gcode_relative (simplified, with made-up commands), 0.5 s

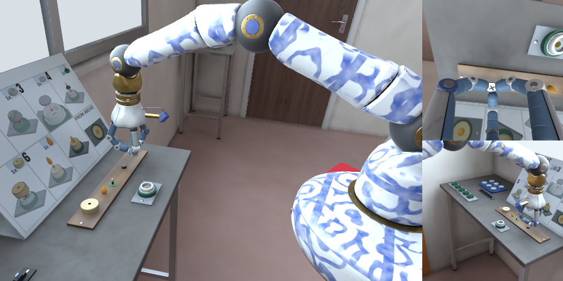R 680 59 47, 1 -1 -100, 5 100 -1, 14, tips 0 -16 133, 12 7 133, -13 8 132. Camera 172 584 487, 40 -78 -48, -87 -49 8

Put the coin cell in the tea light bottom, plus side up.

G91 G1 X-87.4 Y61.2 Z6.4 A0.0 B-0.2 C-0.1 S0.0
M100 (middle) -0.5 -1.2 0.2
